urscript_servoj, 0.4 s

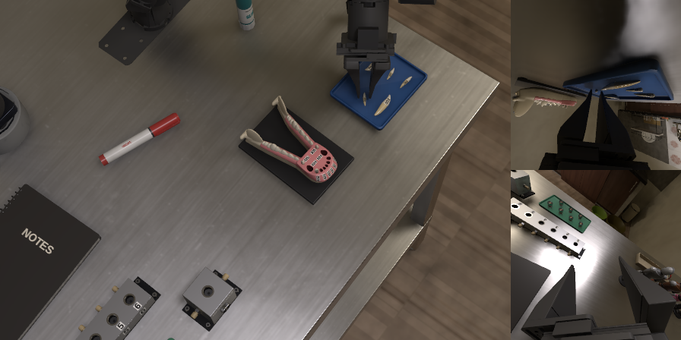R joints -46 -68 164 37 48 106, 275 -311 130, 86 8 -51, 41 -70 58, 75. L joints -26 21 110 41 45 -78, 427 379 17, 41 -59 -69, 82 57 1, 14. Camera 749 -150 1166, -30 26 -92, 78 62 -8
servoj([-0.7946, -1.1916, 2.8622, 0.6510, 0.8340, 1.8433]) # right
rq_move(0) # right
servoj([-0.4573, 0.3581, 1.9124, 0.7168, 0.7784, -1.3631]) # left
rq_move(208) # left

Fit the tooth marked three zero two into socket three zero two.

rq_move(242) # left
